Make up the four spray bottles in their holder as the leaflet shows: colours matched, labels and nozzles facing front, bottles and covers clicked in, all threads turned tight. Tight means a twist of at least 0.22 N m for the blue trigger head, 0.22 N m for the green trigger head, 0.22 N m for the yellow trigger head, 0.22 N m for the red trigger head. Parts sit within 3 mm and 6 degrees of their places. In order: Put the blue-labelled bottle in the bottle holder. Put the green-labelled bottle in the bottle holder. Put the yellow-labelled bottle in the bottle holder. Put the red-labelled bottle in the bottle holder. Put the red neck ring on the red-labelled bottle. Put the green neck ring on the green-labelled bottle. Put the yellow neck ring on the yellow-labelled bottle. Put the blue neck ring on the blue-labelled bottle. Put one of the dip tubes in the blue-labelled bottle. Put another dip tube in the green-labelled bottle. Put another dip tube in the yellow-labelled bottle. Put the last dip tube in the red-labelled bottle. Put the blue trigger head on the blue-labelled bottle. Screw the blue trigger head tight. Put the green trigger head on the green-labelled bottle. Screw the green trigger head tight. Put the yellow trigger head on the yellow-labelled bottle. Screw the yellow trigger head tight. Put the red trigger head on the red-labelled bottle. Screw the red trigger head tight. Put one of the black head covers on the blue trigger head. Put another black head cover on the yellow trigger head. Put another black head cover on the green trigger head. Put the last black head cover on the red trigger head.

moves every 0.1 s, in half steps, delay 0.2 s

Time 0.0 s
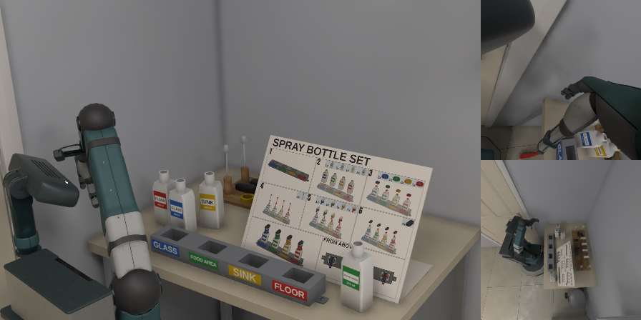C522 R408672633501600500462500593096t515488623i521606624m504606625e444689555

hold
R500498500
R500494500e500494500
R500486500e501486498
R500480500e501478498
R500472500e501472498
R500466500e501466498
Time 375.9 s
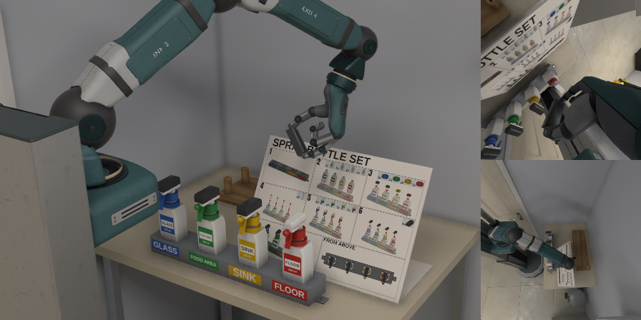C522 R527639617418555517534570437039t515509624i515580625m506545563e488551585

B479500500
hold
hold
R503502503497502500500 B500500500
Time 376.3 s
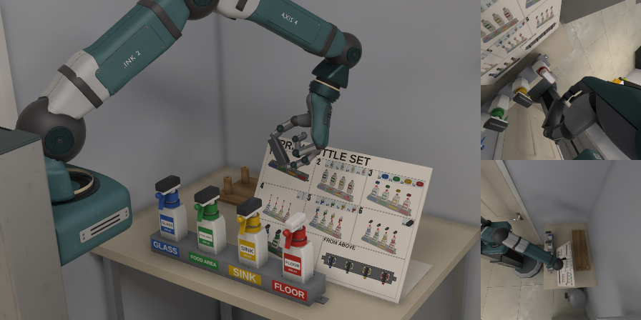C522 R518639604418555517534570437039t515509624i515580625m506545563e479551572

R501498496491516497500
R502498489483532495500
R508518486470552491500
R512540487460566487500
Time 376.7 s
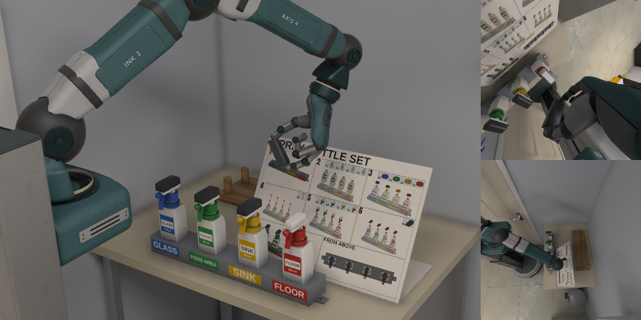C522 R519640604419556519531568434039t515509624i515580625m506545563e479551572

R511548485456570486500
R508546486456568486500
R504542490458562486500
R504538496460556484500
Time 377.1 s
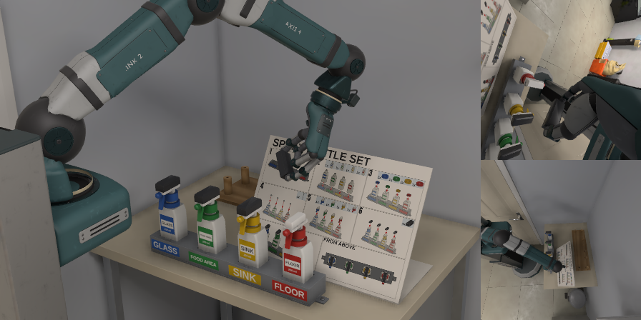C522 R521646601436569535501546411039t515509624i515580625m506545563e481553571

R503534497463550487500
R503532497466544487500
R503530497470538488500
R504528498473534488500
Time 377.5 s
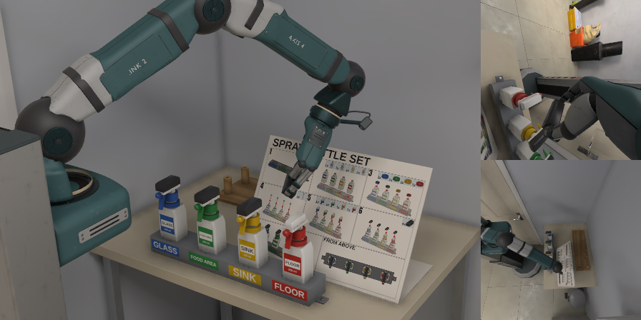C522 R523655599459584534466521408039t515509624i515580625m506545563e483558573

R503526500477530489500
R501524499480524492500
R501520499484520493500
R503518500489516495500
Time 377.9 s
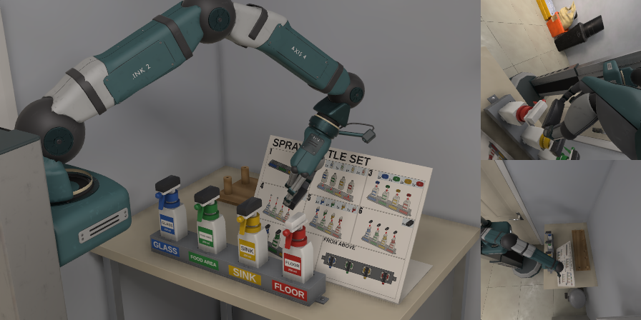C522 R525662598474593525444507418039t515509624i515580625m506545563e485562575

R501514501493510496500
R499510501496504499500
R500506500
hold
